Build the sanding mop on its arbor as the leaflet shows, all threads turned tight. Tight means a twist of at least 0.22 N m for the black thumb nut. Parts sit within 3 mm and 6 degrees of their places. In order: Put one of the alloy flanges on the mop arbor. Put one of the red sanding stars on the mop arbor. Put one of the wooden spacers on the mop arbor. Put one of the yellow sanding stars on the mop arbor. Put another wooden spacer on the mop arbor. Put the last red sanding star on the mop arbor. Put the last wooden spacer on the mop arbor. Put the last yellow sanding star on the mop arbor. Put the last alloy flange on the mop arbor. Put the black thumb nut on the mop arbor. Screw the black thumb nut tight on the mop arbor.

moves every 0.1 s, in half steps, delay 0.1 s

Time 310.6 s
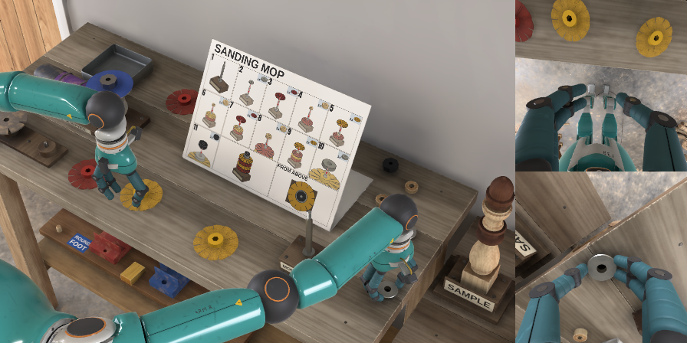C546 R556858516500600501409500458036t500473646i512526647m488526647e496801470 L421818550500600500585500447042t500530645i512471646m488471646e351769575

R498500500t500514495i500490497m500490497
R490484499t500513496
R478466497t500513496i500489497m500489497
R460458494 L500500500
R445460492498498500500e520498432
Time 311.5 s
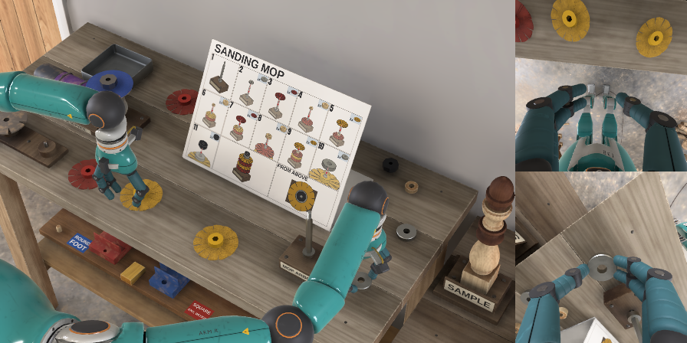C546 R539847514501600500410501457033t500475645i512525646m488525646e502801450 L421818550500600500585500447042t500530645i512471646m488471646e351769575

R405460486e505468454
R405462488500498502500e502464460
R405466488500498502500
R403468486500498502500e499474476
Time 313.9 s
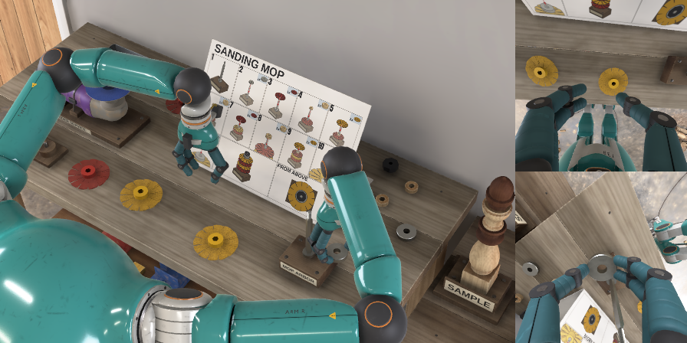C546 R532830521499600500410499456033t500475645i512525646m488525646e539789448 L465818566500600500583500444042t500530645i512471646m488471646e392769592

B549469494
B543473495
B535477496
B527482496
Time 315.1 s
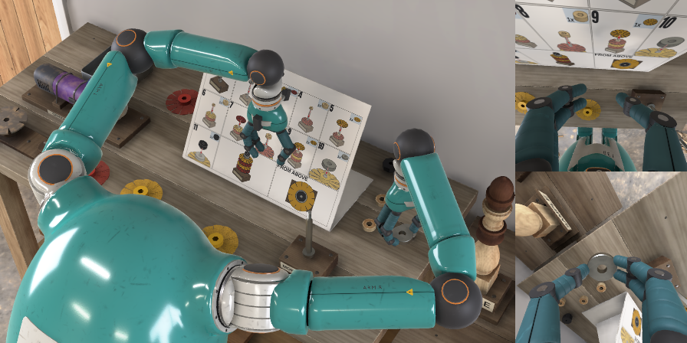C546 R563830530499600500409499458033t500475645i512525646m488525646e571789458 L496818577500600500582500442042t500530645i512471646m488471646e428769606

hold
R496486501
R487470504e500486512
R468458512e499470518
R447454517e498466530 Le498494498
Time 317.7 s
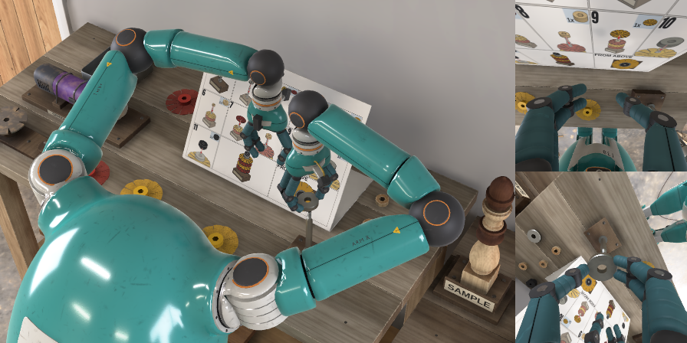C546 R515812536500600500409500458033t500475645i512525646m488525646e566770486 L496818577500600500582500442042t500530645i512471646m488471646e428769606

R501530490
R500534498
R500532500
R500534500
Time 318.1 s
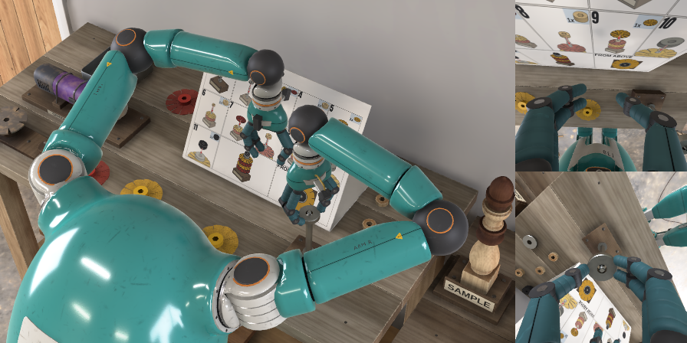C546 R515819534501600500409501458033t500475645i512525646m488525646e567772483 L496818577500600500582500442042t500530645i512471646m488471646e428769606

R500534500
R502532500505500505500e505510482
R502528500511498510500
R502528498516498512500
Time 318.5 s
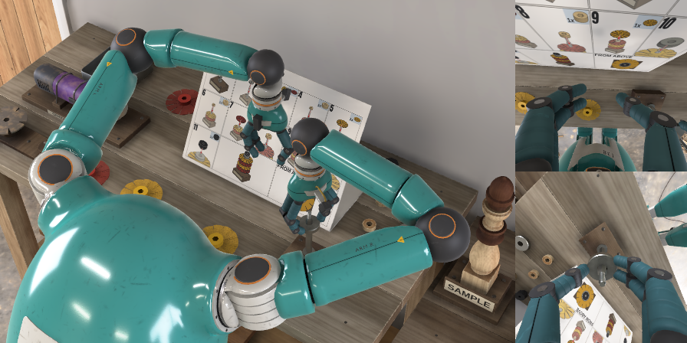C546 R515826534498600502409499458033t500475645i512525646m488525646e569775481 L496817577500600500582500442042t500530645i512471646m488471646e428769606

R503530496522500515500
R503534496525500520500
R502538498525498520500
R502538498524498518500
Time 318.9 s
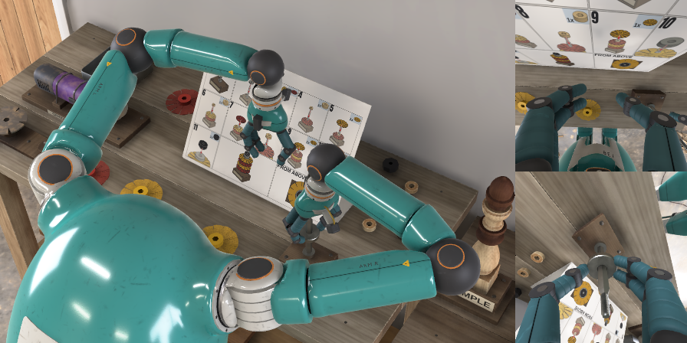C546 R515833534486597518410495457033t500475645i512525646m488525646e570779467 L496818577500600500582500442042t500530645i512471646m488471646e428769606

R502538498520500515500
R502542500511500510500
R500546500
R500538500t500512497i500487497m500494499
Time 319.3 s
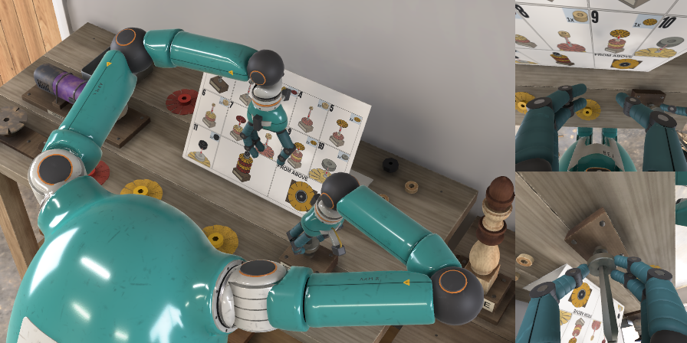C546 R516841533477593529411492456031t500475645i512525646m488521646e570781454 L496818577500600500582500442042t500530645i512471646m488471646e428769606

R500526500
R500514500
R500510500
hold
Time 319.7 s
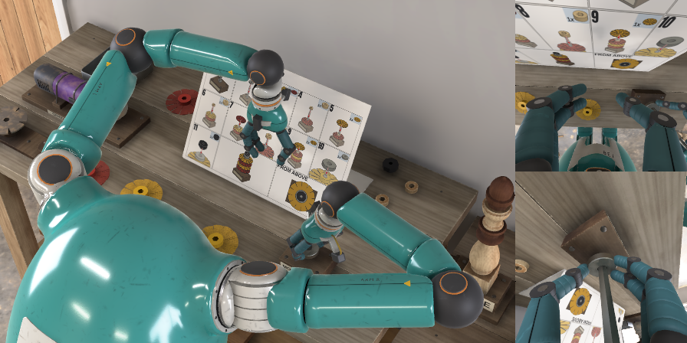C546 R516845533477593530411492456031t500475645i512525647m488521645e570783454 L496818577500600500582500442042t500530645i512471646m488471646e428768606

hold
R500506500t500509497i500491497m500496499 L484488516500502500500
R502502500t500503499i500497499m500499500 L465476533500506500500
R500500500t500499500i500501500m500501500 L446470551500508500500
R500498500t500498500i500502500m500502500 L434470563500510500500
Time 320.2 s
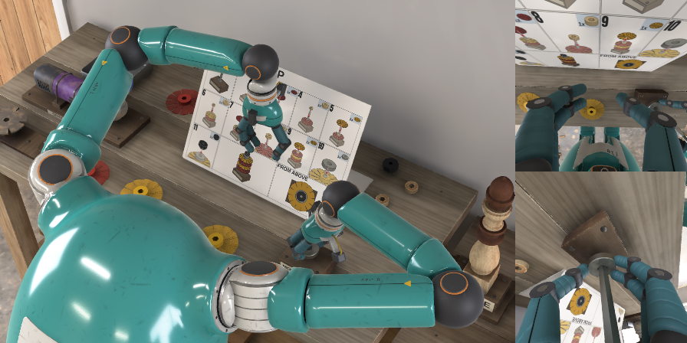C546 R516845533477593529411492456032t500475645i512526647m488521645e570783454 L493815580500600500580500441042t500530645i512471646m488471646e424768607

R500496500t500496500i500503500m500504500 L427472572500512500500
R500492500t500496500i500504500m500505500 L426476580500512502500
R500472500t500493500i500506500m500509501 L425482584502510502500
R505456497t500501500i500498500m500502501 L429486587502510500500
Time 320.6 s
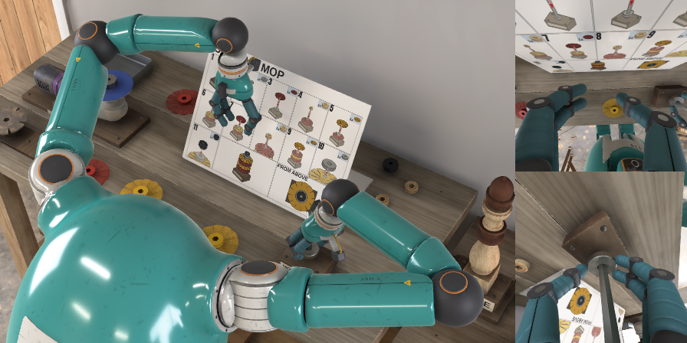C546 R516844533477593529411492456038t500471645i512529647m488524645e570782454 L477809596500600499575499434042t500530645i512471646m488471646e406768612

R525458479496500497500i500497500 L433490589500512500500
R550470465491500495500 L434494592500512502500
R575482482487500490500m500499500 L438500592502512502500
R591490513487500490500 L442508595502512500500
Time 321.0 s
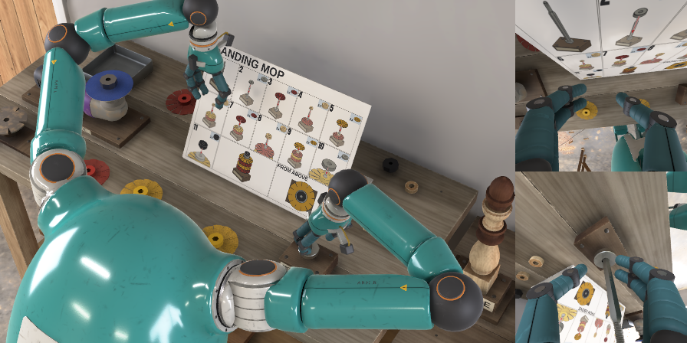C546 R521836529479594526410493456039t500472645i512528647m488527646e568777447 L462807615500600499570499428042t500530645i512471646m488471646e391770613

R591492539487500490500e510510540 L447516600500512500500e462506497
R587490557485502490500e517516565 L453520600500512500500
R581488566486502488500e516520583 L458528599502512500500
R579490570488500488500e512520587 L464540598502512500500
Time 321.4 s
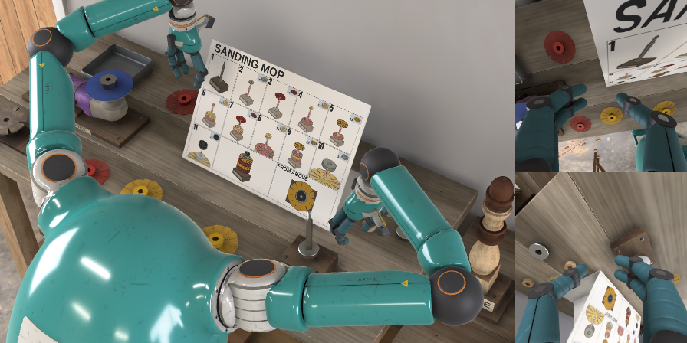C546 R541833536486598517410495457038t500472645i512527647m488527646e569779454 L450809636500600499563499422042t500530645i512471646m488471646e383772612

R577492570488500488500e505518590 L470552595500512502500
R577490570486500488500e499510589 L477560590502512500500
R574492563487502490500 L484576581502512500500
R567492552489502490500 L492582570502512500500
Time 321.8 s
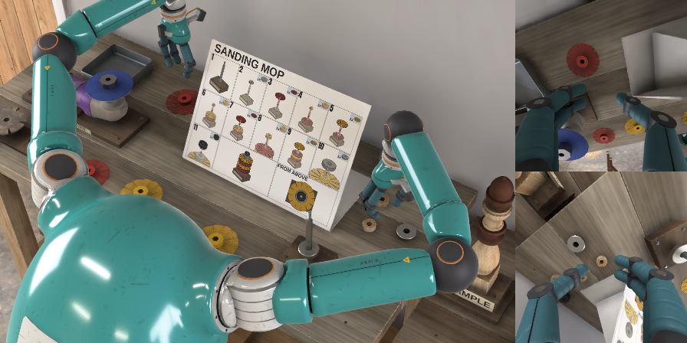C546 R558832551494600507410497458038t500472645i512527647m488527646e571782473 L443820657500600499556499417042t500530645i512471646m488471646e385777614

R557496536491500491500 L499588552502510500500
R543498522495500493500 L501588536502510500500
R523498511 L501574518500508500500
R508500503 L501554508500506500500
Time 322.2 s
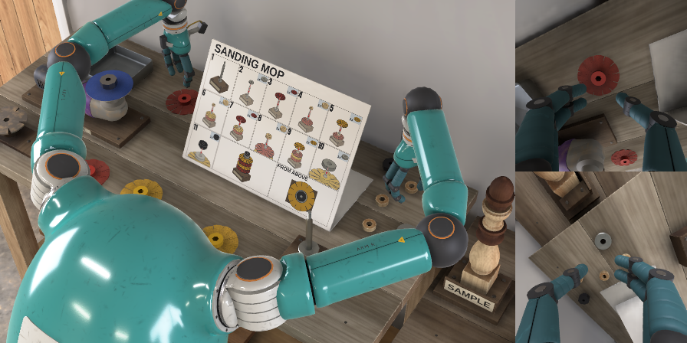C546 R571831559499600500409499458038t500472645i512527647m488527646e569783485 L442839669500600500549500413042t500530645i512471646m488471646e390785616

R502500500500500498500 L502528502
hold
hold
hold
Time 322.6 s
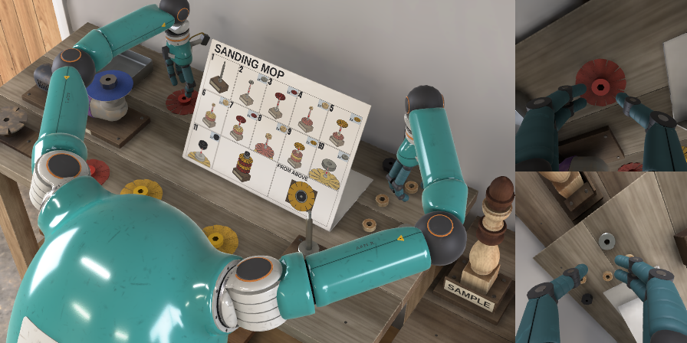C546 R572830560500600500409500458038t500472645i512527647m488527646e569783486 L442846670499600499547500411042t500530645i512471646m488471646e391789616

hold
L500502500500492498500t500498500i500501500m500501500
L500504498500484498500t500494499i500504500m500504500
L500504498500480500500t500498500i500501500m500501500
L500504500500480500500t500494498i500505499m500505499
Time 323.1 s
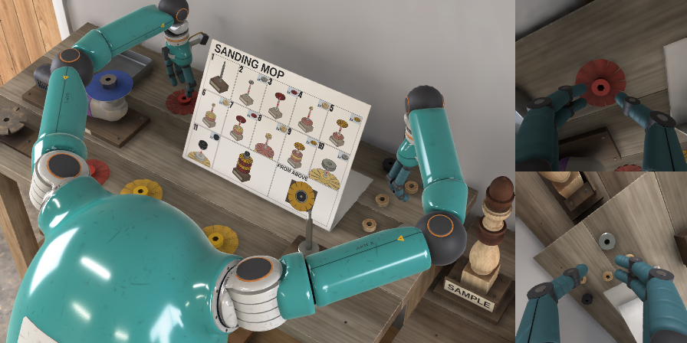C546 R572830560501600500409500458038t500472645i512527647m488527646e569783486 L442846670500600500552500414039t500529645i512472646m488472646e391789616

L500506500500482500500t500501500i500500501m500500501
L500504500500486500500
L500504500502486500500i500499501m500499501
L500504500502486500500
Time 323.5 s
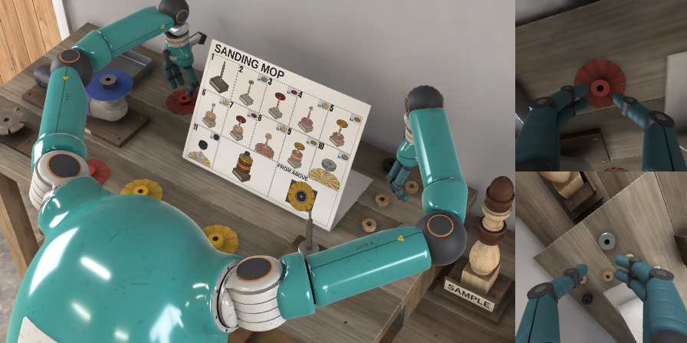C546 R572831560501600500409500458038t500472645i512527647m488527646e569783486 L442847670500600500563500422035t500526645i512474647m488474647e391789616

L500504500500486500500
L500504500500486500500
L500504498500486500500
L500504500500488500500
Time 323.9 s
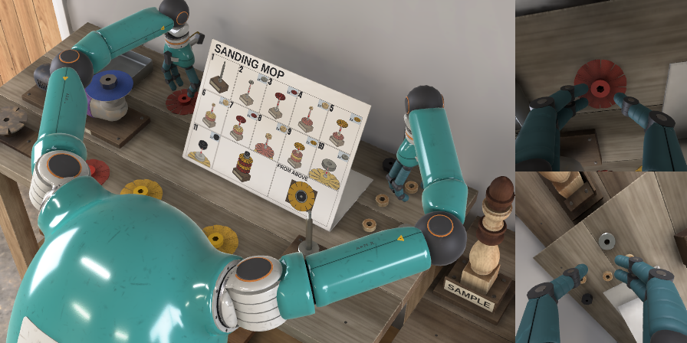C546 R572831560501600500409500458038t500472645i512527647m488527646e569783486 L442848670500600501571500429037t500527645i512474647m488474647e390790616

L500502500500488500500
L500504500500486500500
L500504500500486500500
L500504500500486500500
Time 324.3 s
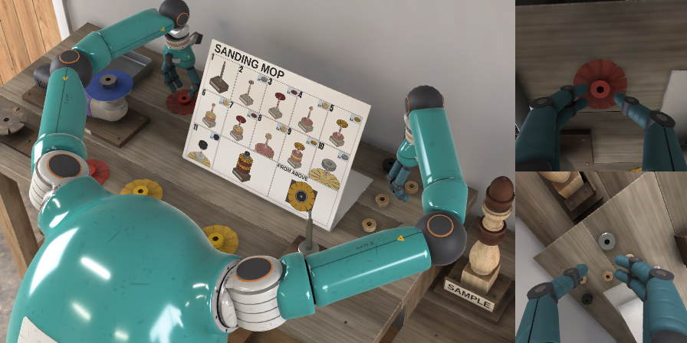C546 R572831560501600500409500458038t500472645i512527647m488527646e569783486 L442849670500600501577500437037t500527645i512474647m488474647e390790616

L500502500500486500500
L500502500500486500500
L500504500500486500500
L500506500500488500500
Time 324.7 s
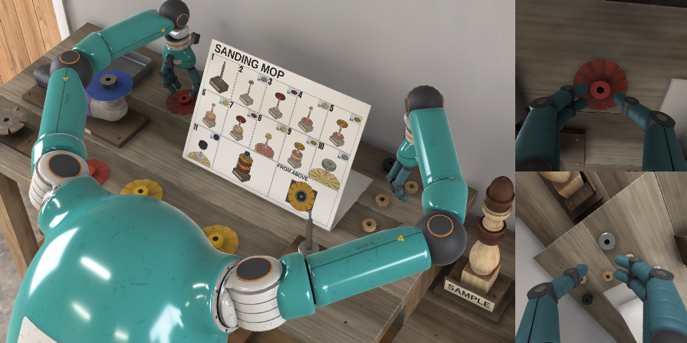C546 R572830560501600500409500458038t500472645i512527647m488527646e569783486 L442849670500600501584500445037t500527645i512474647m488474647e390790616

L500512500500490500500
L500520500500494500500t500497501i500505500m500505500
L500526500500496500500t500491501i500506500m500506500
L500526500t500494501
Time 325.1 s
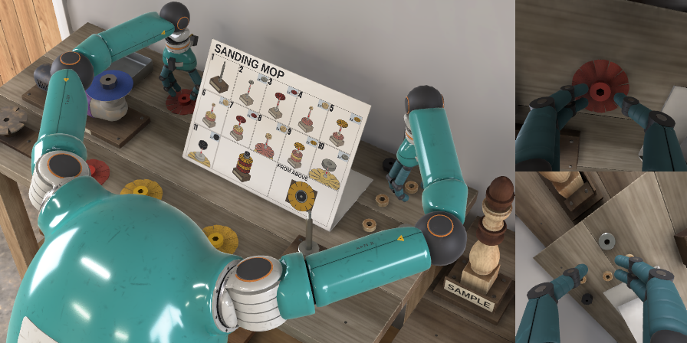C546 R572830560501600500409500458038t500472645i512527647m488527646e569783486 L442852670500600501587500451036t500527645i512474647m488474647e390791616

L500516498t500495500i500506500m500506500
Lt500497499i500503499m500503499
Lt500492497i500507498m500506498
L500504500t500487495i500510497m500510497
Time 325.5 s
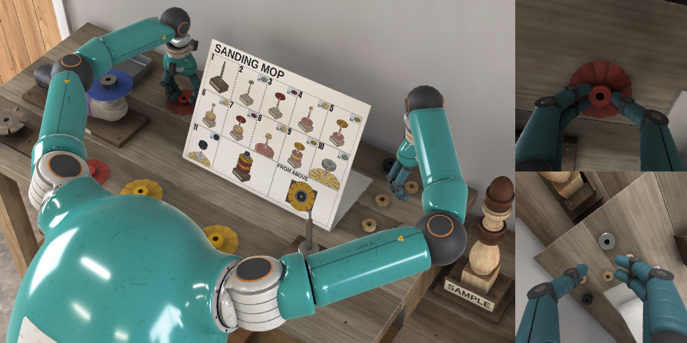C546 R572830560501600500409500458038t500472645i512527647m488527646e569783486 L442855670500600501588500453027t500522646i512478647m488479647e390793616

Lt500486495i500511497m500510497
Lt500486495m500511497
L498500500i500512496
L495486495m500510497
L492470487
L482454467500502500500
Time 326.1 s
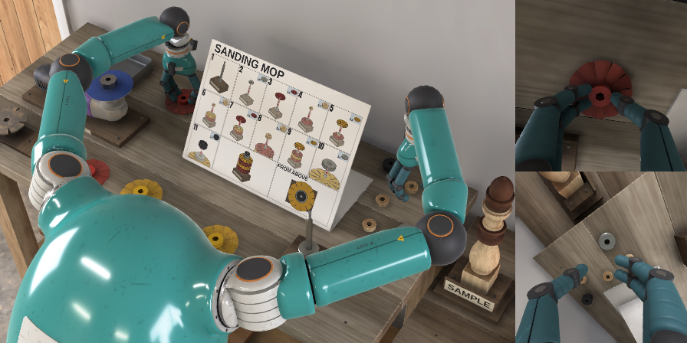C546 R572831560500600500409500458038t500472645i512527647m488527646e569783486 L442854669500600501588500452025t500522646i512479647m488479647e389792616

L475448446
L474444428500502500500
L476442416
L485440409498502500500
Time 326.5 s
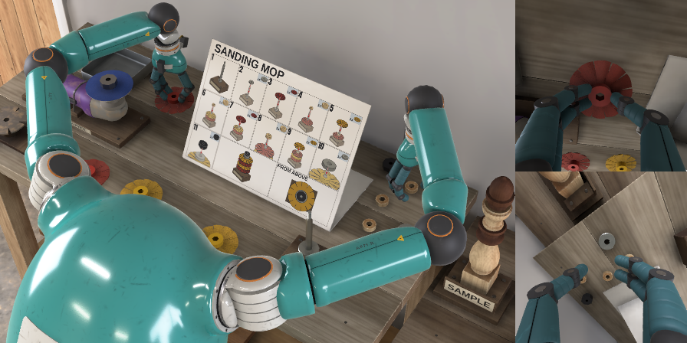C546 R572830560500600500409500458038t500472645i512527647m488527646e569783486 L437842656500600501587501451025t500522646i512479647m488479647e377786614

L493444406498502500500e454464479
L504448404498502500500
L512450403498502500500
L522454404498502500500
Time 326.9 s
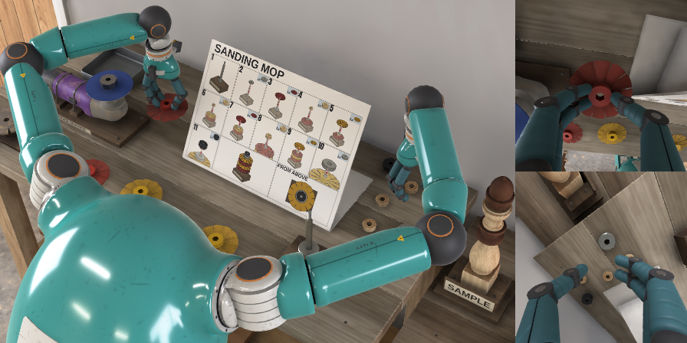C546 R572830560500600500409500458038t500472645i512527647m488527646e569783486 L436831635500600501587500450025t500522646i512479647m488479647e367779610

L528458403498502500500
L536462402
L540466405498502500500
L546470406498504500500e549482511
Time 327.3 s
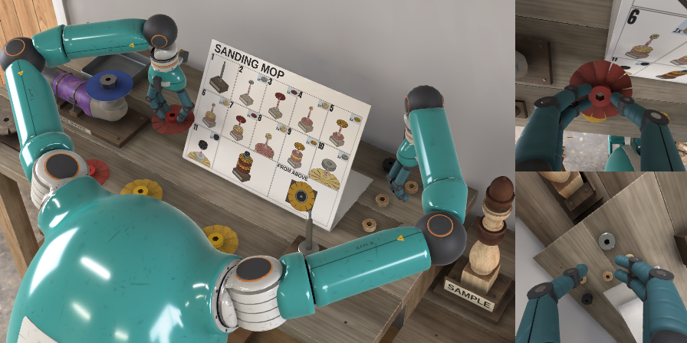C546 R572831560501600500409500458038t500472645i512527647m488527646e569783486 L443822614500600501586500449025t500522646i512479647m488479647e368775609

L550472406e561482513
L553474409e571482512
L557478411498502500500e579482509
L559480411
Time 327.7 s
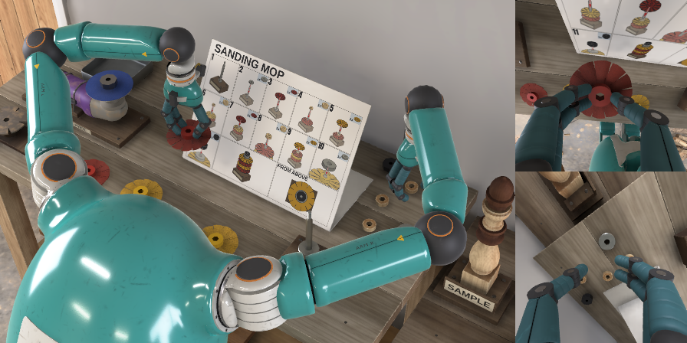C546 R572831560501600500409500458038t500472645i512527647m488527646e569783486 L454816594500600501585500447025t500522646i512479647m488479647e380772612

L561480410498502500500
L563482412498502500500
L565486412498502500500
L565486414498502500500e600476476
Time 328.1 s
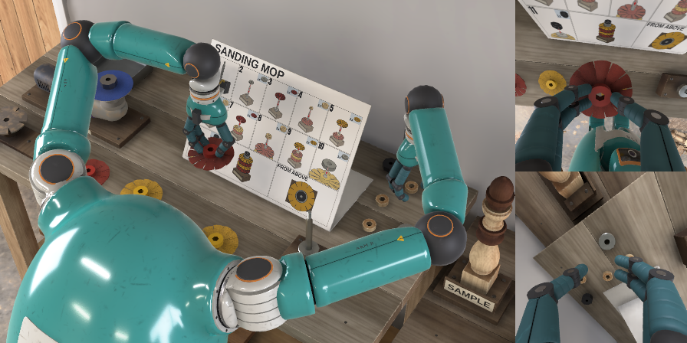C546 R572830560501600500409500458038t500472645i512527647m488527646e569783486 L467812575500600500584500446025t500522646i512479647m488479647e401768612

L565488414500502500500e600474468
L567490415500504500500e596476461
L567492415
L567492415498502498500
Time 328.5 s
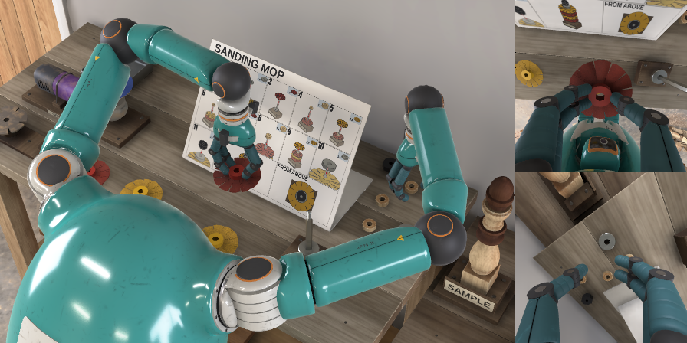C546 R572830560501600500409500458038t500472645i512527647m488527646e569783486 L482809556499600500583501444025t500522646i512479647m488479647e423762605

L567492415
L565492412
L563494414500502500500
L558498419
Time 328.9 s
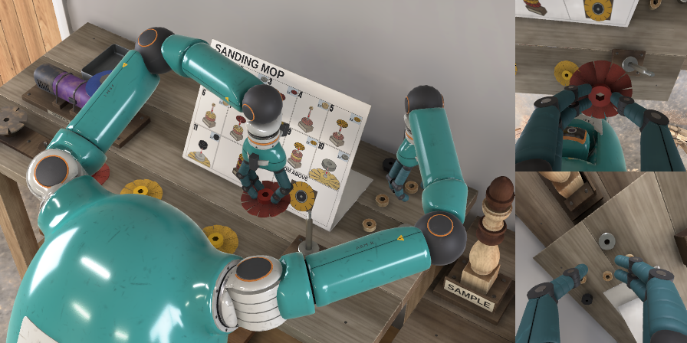C546 R572831560501600500409500458038t500472645i512527647m488527646e569783486 L496808537500600500583500444025t500522646i512479647m488479647e443759592

L549500428498502498500
L536502445498502498500
L524504461
L511504479
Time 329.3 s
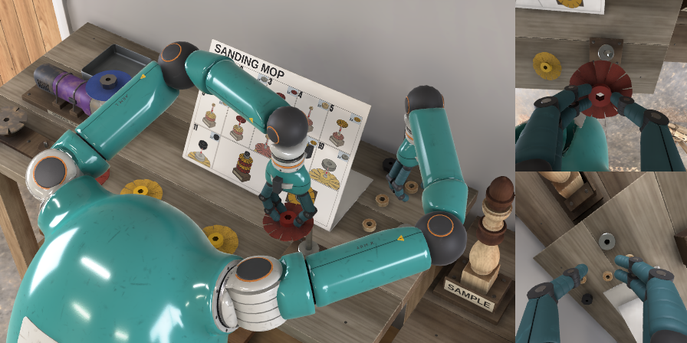C546 R572830560501600500409500458038t500472645i512527647m488527646e569783486 L506808523500600500582500442025t500522646i512479647m488479647e455758579

L503500494
hold
hold
hold
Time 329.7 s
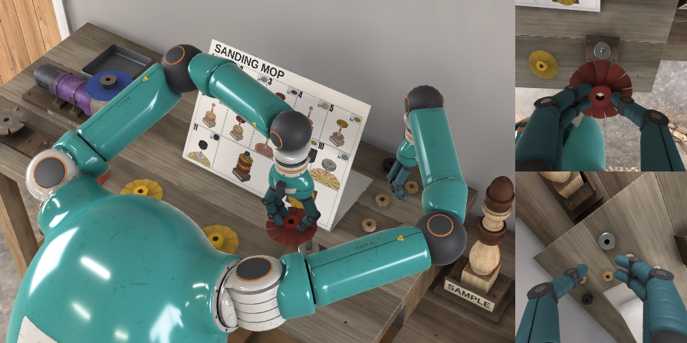C546 R572830560501600500409500458038t500472645i512527647m488527646e569783486 L507808522500600500582500442025t500522646i512479647m488479647e457758577

L510502514
L522502527
L531502541500498500500
L534504545500496500500
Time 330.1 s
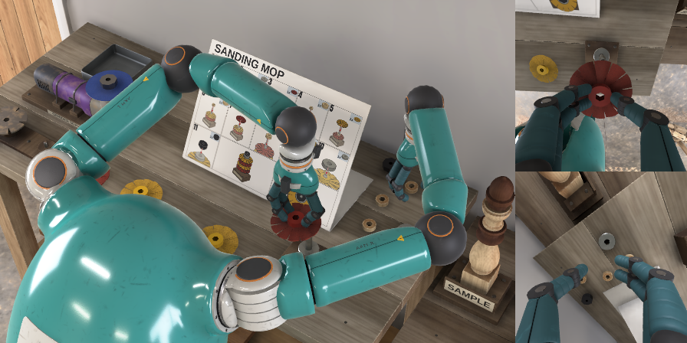C546 R572831560501600500409500458038t500472645i512527647m488527646e569783486 L510808526500600500582500442025t500522646i512479647m488479647e457759577

L531508541
L525512534502498500500
L515520520
L505528507
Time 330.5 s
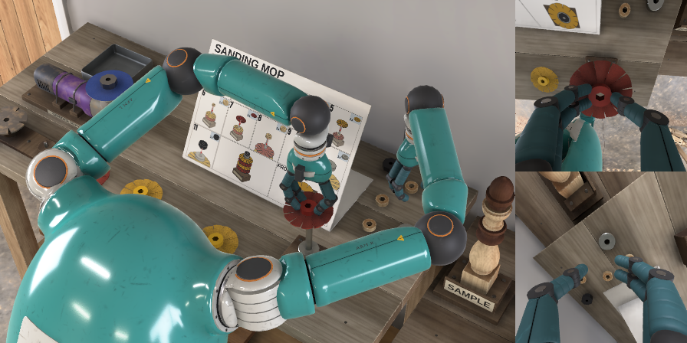C546 R572831560501600500409500458038t500472645i512527647m488527646e569783486 L516810534500600500583500444025t500522646i512479647m488479647e457762579

L500532500
L500532498
L500532498
L500532500
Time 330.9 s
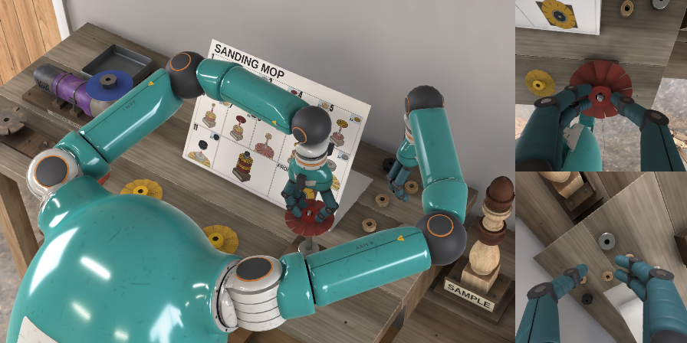C546 R572831560501600500409500458038t500472645i512527647m488527646e569783486 L516817534500600501583500444025t500522646i512479647m488479647e458765580

L500530500495500505500
L502526502491500509500
L502526502488500514500
L502530502485500520500
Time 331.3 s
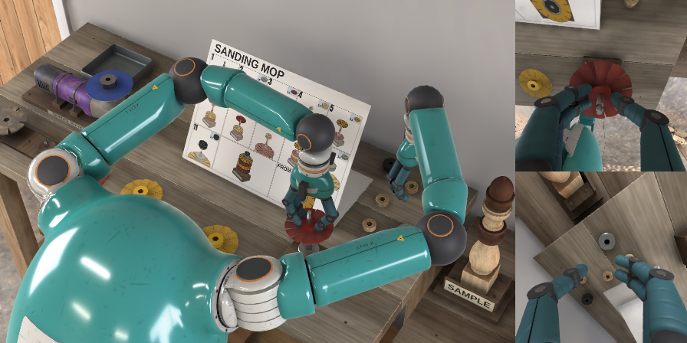C546 R572830560501600500409500458038t500472645i512527647m488527646e569783486 L516823534495600496583502444025t500522646i512479647m488479647e459770581

L504534503481502521500
L501538504478502523500
L501540504480500523500
R500500500 L502536502485500520500
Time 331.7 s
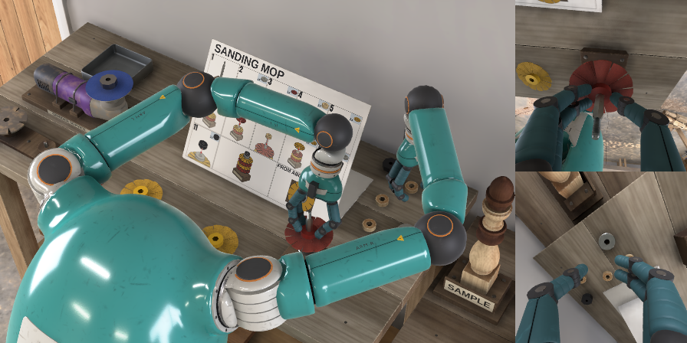C546 R572831560501600500409500458038t500472645i512527647m488527646e569783486 L517829535480596482582506443025t500521645i512479646m488480647e462778579

L500542500490502515500
L500540500
L498532500498500502500m500505499
L498524500
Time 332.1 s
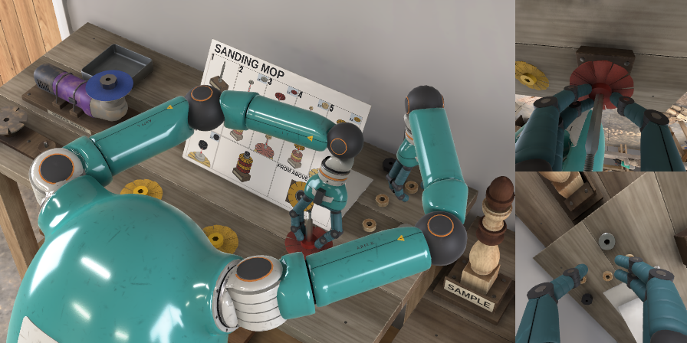C546 R572831560501600500409500458038t500472645i512527647m488527646e569783486 L517837535472593476581510442023t500521645i512479646m488483646e464785577

L498514500
hold
hold
hold
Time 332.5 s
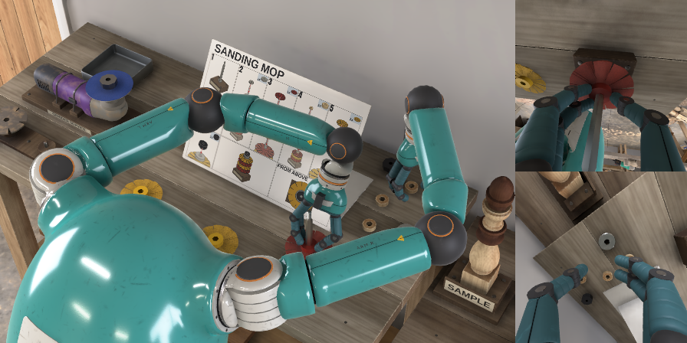C546 R572830560501600500409500458038t500472645i512527647m488527646e569783486 L517840535472593476581509442023t500521645i512479646m488483646e464787577

Lt500493498i500506499m500502499
L500498500500500502500t500501500i500501500m500501500
L500496500t500502500i500498500m500498500
L500496500t500503500i500497500m500497500
L500494500t500503500i500496500m500495500
L500490500t500506500i500493500m500490500
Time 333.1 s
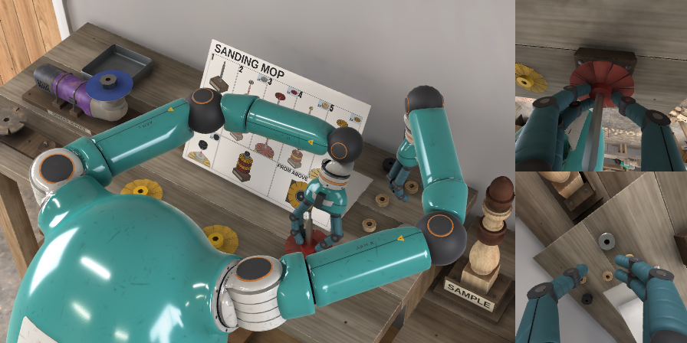C546 R572830560501600500409500458038t500472645i512527647m488527646e569783486 L517839535471593476581510442027t500524646i512477647m488482646e465787577

L500470500i500495500
R500500500500498500500 L501452506
R494502501500492500500 L500458540502498498500
R488504500500482500500 L493476574505494497500m500498501
